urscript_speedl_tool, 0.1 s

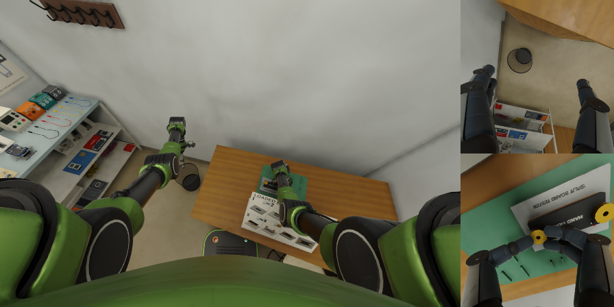R 334 1018 346, 0 100 1, -80 0 60, 13, tips 0 -14 126, 12 18 131, -12 16 131. L -287 858 502, 0 100 0, -3 0 -100, 126, tips 0 75 145, 12 -74 147, -12 -74 147. Base. Camera 1062, 0 86 52, 100 0 0

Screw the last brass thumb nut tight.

speedl(in_tool([0.002, -0.003, 0.001, -0.05, 0.06, 2.04]), a=5) # right
rq_move(255) # right
set_thumb([0.000, 0.000, 0.000]) # right
set_index([0.000, 0.000, 0.000]) # right
set_middle([0.000, 0.000, 0.000]) # right
speedl(in_tool([0.000, 0.000, 0.000, 0.00, 0.00, 0.00]), a=5) # left
rq_move(0) # left
set_thumb([0.000, 0.000, 0.000]) # left
set_index([0.000, 0.000, 0.000]) # left
set_middle([0.000, 0.000, 0.000]) # left
set_base([0.000, 0.000, 0.00])
